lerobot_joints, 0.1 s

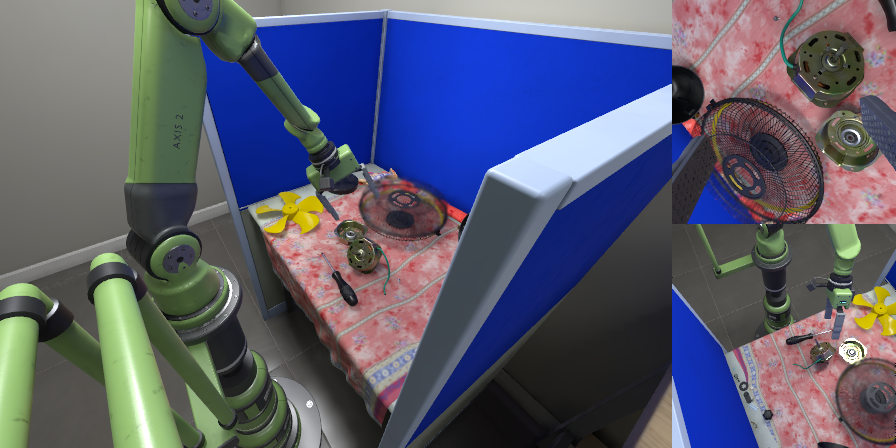R joints -18 20 124 -62 31 -10, 403 38 226, 42 -25 -87, -81 32 -48, 104. Camera 47 -410 646, 42 63 -65, 83 -56 0
{"j1.pos": -17.8, "j2.pos": 19.6, "j3.pos": 123.6, "j4.pos": -62.1, "j5.pos": 31.4, "j6.pos": -10.4, "grip.pos": 100}

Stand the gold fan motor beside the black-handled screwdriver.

{"j1.pos": -14.9, "j2.pos": 21.6, "j3.pos": 122.2, "j4.pos": -46.8, "j5.pos": 28.5, "j6.pos": -9.5, "grip.pos": 100}
